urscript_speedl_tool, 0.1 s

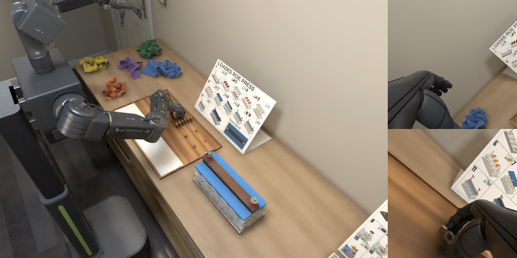R -86 1061 1135, 0 100 0, 88 0 47, 21, tips 12 23 104, 20 57 105, 5 56 105, -8 33 56, -18 33 50. L -301 630 1356, 18 98 9, -87 20 -46, 81, tips 13 10 103, 18 -89 104, 3 -90 105, -11 -90 102, -24 -88 86. Base. Camera 1082, 0 71 70, 100 0 0

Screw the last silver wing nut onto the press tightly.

speedl(in_tool([0.000, 0.000, 0.000, 0.00, 0.00, 0.00]), a=5) # right
rq_move(211) # right
set_thumb([0.000, 0.010, 0.000]) # right
set_index([0.000, -0.017, 0.000]) # right
set_middle([0.000, -0.012, 0.000]) # right
set_ring([0.000, 0.000, 0.000]) # right
set_little([0.000, 0.000, 0.000]) # right
speedl(in_tool([0.000, 0.000, 0.000, 0.00, 0.00, 0.00]), a=5) # left
rq_move(0) # left
set_thumb([0.000, 0.000, 0.000]) # left
set_index([0.000, 0.000, 0.000]) # left
set_middle([0.000, 0.000, 0.000]) # left
set_ring([0.000, 0.000, 0.000]) # left
set_little([0.000, 0.000, 0.000]) # left
set_base([0.000, 0.000, 0.00])
